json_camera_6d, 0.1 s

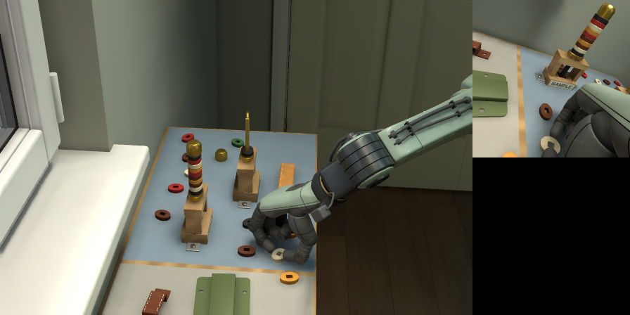R 75 173 1228, -6 88 47, -78 -34 53, 8, tips 22 36 129, 24 73 131, 8 53 86, -13 48 77. Camera 813, 0 -84 -54
{"arm": {"position": [0.075, 0.173, 1.228], "rotation": [-0.621, 0.332, -0.710, -0.781, -0.336, 0.526], "gripper": 0.008, "thumb": [0.022, 0.036, 0.129], "index": [0.024, 0.073, 0.131], "middle": [0.008, 0.053, 0.086], "ring": [-0.013, 0.048, 0.077]}}

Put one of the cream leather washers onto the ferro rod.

{"arm": {"position": [0.073, 0.165, 1.225], "rotation": [-0.613, 0.317, -0.724, -0.787, -0.331, 0.521], "gripper": 0.000, "thumb": [0.023, 0.044, 0.126], "index": [0.026, 0.065, 0.128], "middle": [0.008, 0.053, 0.082], "ring": [-0.013, 0.048, 0.074]}}
